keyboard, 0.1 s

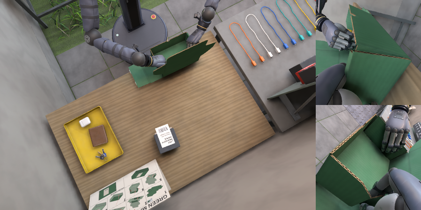R 7 1145 418, 13 98 -17, 89 -4 45, 0, tips 17 42 123, 17 54 125, 3 52 124, -12 50 121, -27 49 109. L 218 1145 517, 21 78 -60, 89 10 44, 7, tips 16 -37 123, 21 -58 125, 4 -60 124, -12 -61 121, -27 -62 109. Base. Camera 1174, 0 99 15, 100 0 0

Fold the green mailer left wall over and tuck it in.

R> r1 w1 index 0 -3 -1 L> x7
